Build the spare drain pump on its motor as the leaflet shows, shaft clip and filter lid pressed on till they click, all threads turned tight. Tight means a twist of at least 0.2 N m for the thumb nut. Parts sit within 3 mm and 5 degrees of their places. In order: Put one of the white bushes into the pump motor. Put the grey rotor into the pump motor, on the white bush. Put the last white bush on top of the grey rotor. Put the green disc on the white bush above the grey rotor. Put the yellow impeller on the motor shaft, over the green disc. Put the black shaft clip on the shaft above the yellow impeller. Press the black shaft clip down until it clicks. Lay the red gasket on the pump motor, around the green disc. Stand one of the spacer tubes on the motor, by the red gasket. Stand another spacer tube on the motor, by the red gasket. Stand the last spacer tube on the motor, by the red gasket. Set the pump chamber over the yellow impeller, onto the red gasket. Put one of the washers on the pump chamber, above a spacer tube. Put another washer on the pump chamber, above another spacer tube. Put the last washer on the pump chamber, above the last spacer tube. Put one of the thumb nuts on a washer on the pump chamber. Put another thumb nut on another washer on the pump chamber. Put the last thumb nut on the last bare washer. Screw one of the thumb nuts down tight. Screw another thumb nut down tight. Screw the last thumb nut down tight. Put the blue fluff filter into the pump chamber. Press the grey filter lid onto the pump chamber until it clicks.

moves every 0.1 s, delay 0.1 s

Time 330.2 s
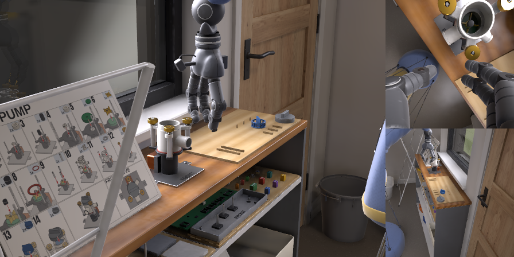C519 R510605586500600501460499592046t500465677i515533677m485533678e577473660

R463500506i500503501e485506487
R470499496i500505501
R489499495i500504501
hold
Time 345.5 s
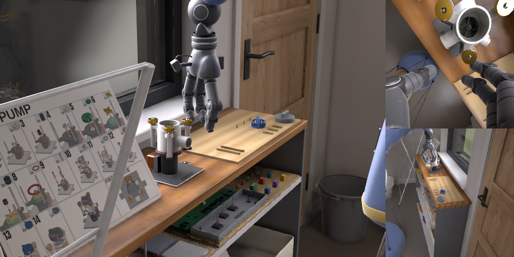C519 R508605585500600500460499592052t500465677i515545680m485534678e575474659

R481499521i500495499
R463499506i500503501
R470500496i500505501
R489500495i500504501
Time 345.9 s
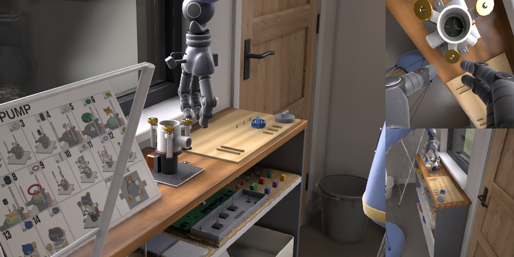C519 R502605591500600500460501592044t500465677i515529677m485534678e575476661

hold
hold
hold
R499499499
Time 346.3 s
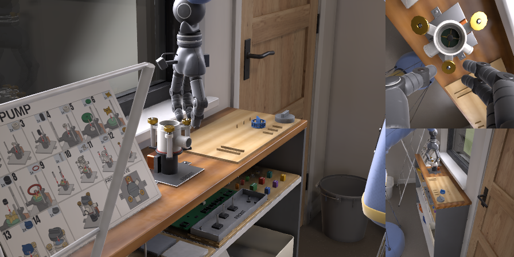C519 R499605591500600500460500592046t500465677i515533678m485534678e574476660

hold
hold
hold
R500499499500495500500t500504500i500496500m500496500
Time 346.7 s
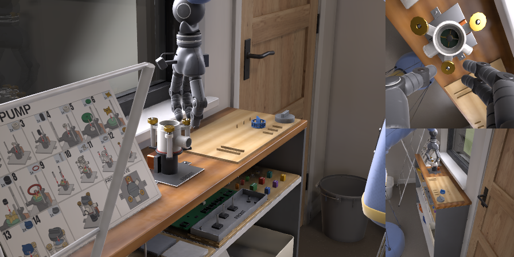C519 R499605591500600500460500592046t500465677i515533678m485534678e574477660

R500499498500490500500t500505500i500495500m500495500
R500499497500488500500t500505500i500495500m500495500
R501499497500488500500t500501500i500499500m500499500
R501499498500489500500t500507498i500494498m500494498e501496496
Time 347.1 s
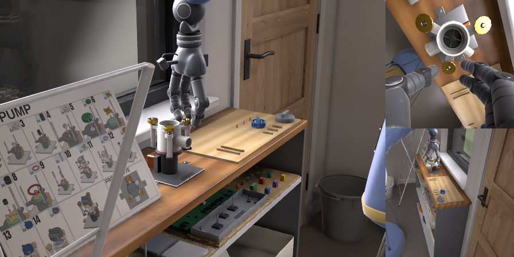C519 R498605590500600500449500586037t500469677i515529678m485529678e574476659

R500499498500490500500t500502500i500498500m500498500
R500499498500493500500t500506499i500495499m500495499
Rt500498501i500502501m500502501
Rt500499501i500502501m500501501
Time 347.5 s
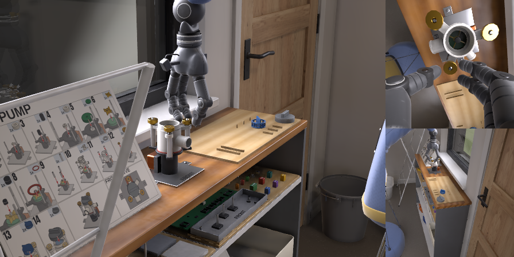C519 R499605590500600500438500578029t500473676i515525677m485526677e574474657

Rt500498501i500502501
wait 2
R501499498
hold
R501499499
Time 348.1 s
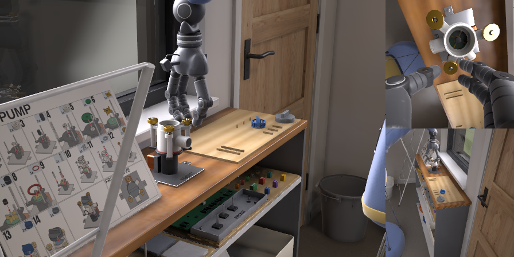C519 R499605590500600500437500578032t500472677i515527678m485527678e575474657

R501499499
hold
hold
Rt500505500i500494500m500494500
hold
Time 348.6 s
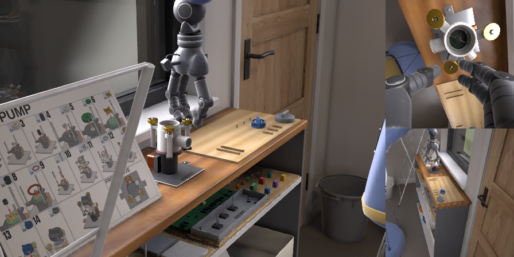C519 R499605590500600500437500578032t500472677i515526678m485527678e575474657

Rt500505500i500494500m500494500
Rt500505500i500499500m500494500
Rt500505500m500494500
Rt500502500m500494500
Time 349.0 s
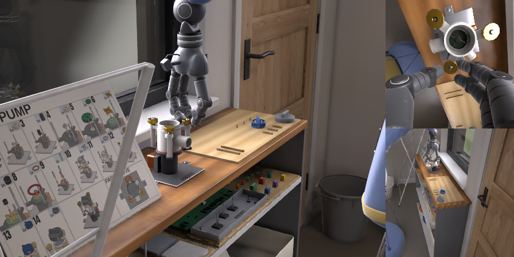C519 R499605590500600500437500578019t500479677i515523679m485519679e575474657

Rt500500499m500494499
Ri500499499m500494499
Rm500494500
hold
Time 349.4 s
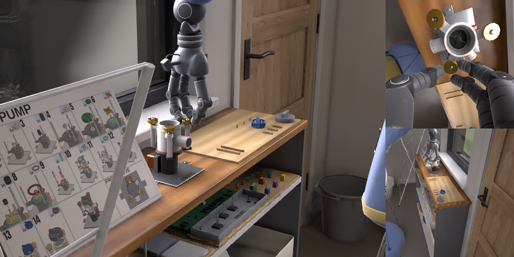C519 R499605590500600500437500578016t500479676i515523678m485512678e575474657

Rt500499500m500496500
Rt500511496i500491497m500493496
Rt500522490i500481493m500485492
Rt500530485i500474490m500480489
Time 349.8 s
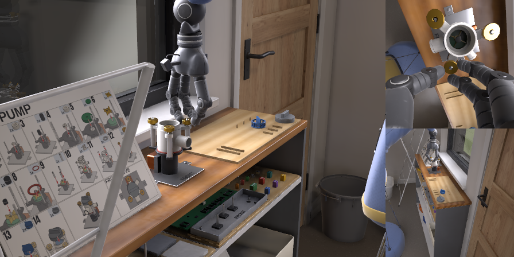C519 R499605590500600500437500578010t500481675i515522678m485505676e575474657

R500499498500506500500t500527486i500474490m500485492
R500498498500515500500i500473489
R500498498500522500500t500526487i500472489m500493496
R499499498500524500500
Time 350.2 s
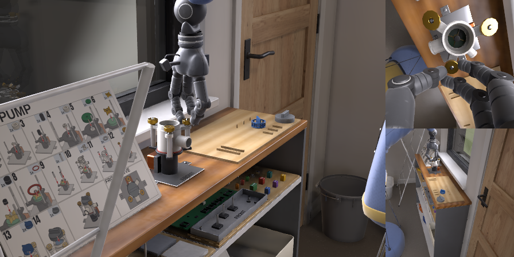C519 R500605590500600500449500586002t500484675i515522678m485494671e574475658

R499498498501525500500
R499498498501525500500
R498499498500525500500
R498498498500525501500e498507505
